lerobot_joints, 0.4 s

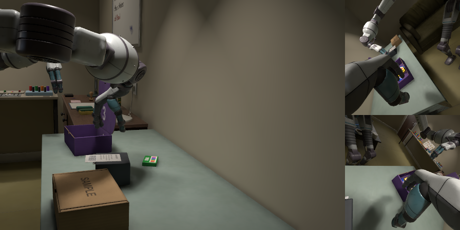R joints 114 66 -99 99 123 -64 -86, 657 -314 146, 14 2 -99, -27 96 -2, 101, tips 21 -3 153, 30 118 155, 6 119 155. L joints 85 50 -48 105 103 -87 -61, 656 179 239, 13 -4 -99, 31 95 0, 50, tips 21 -23 153, 29 -93 155, 6 -93 154. Torso joints 447. Base. Camera 10 -1364 416, 67 72 -18, 74 -67 4
{"right_j1.pos": 113.9, "right_j2.pos": 66.0, "right_j3.pos": -98.6, "right_j4.pos": 99.3, "right_j5.pos": 122.7, "right_j6.pos": -64.5, "right_j7.pos": -86.3, "right_grip.pos": 85, "right_thumb_x.pos": 21.4, "right_thumb_y.pos": -2.9, "right_thumb_z.pos": 153.4, "right_index_x.pos": 29.9, "right_index_y.pos": 118.1, "right_index_z.pos": 155.0, "right_middle_x.pos": 5.9, "right_middle_y.pos": 118.8, "right_middle_z.pos": 154.5, "left_j1.pos": 84.6, "left_j2.pos": 49.5, "left_j3.pos": -47.5, "left_j4.pos": 104.7, "left_j5.pos": 103.1, "left_j6.pos": -86.9, "left_j7.pos": -61.5, "left_grip.pos": 42, "left_thumb_x.pos": 20.8, "left_thumb_y.pos": -22.6, "left_thumb_z.pos": 152.7, "left_index_x.pos": 29.3, "left_index_y.pos": -93.3, "left_index_z.pos": 154.6, "left_middle_x.pos": 5.8, "left_middle_y.pos": -93.2, "left_middle_z.pos": 154.2, "t1.pos": 446.8, "forward.pos": 0.0, "left.pos": 0.0, "turn_left.pos": 0.0}

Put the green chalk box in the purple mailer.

{"right_j1.pos": 113.6, "right_j2.pos": 56.8, "right_j3.pos": -98.1, "right_j4.pos": 77.0, "right_j5.pos": 127.0, "right_j6.pos": -81.2, "right_j7.pos": -104.7, "right_grip.pos": 85, "right_thumb_x.pos": 21.4, "right_thumb_y.pos": -3.3, "right_thumb_z.pos": 153.4, "right_index_x.pos": 29.9, "right_index_y.pos": 118.3, "right_index_z.pos": 154.9, "right_middle_x.pos": 5.9, "right_middle_y.pos": 119.0, "right_middle_z.pos": 154.6, "left_j1.pos": 85.0, "left_j2.pos": 49.5, "left_j3.pos": -47.4, "left_j4.pos": 104.7, "left_j5.pos": 103.3, "left_j6.pos": -87.1, "left_j7.pos": -61.3, "left_grip.pos": 42, "left_thumb_x.pos": 20.9, "left_thumb_y.pos": -22.5, "left_thumb_z.pos": 152.7, "left_index_x.pos": 29.3, "left_index_y.pos": -92.8, "left_index_z.pos": 154.6, "left_middle_x.pos": 5.8, "left_middle_y.pos": -93.2, "left_middle_z.pos": 154.2, "t1.pos": 443.8, "forward.pos": 0.1, "left.pos": 0.1, "turn_left.pos": 0.0}
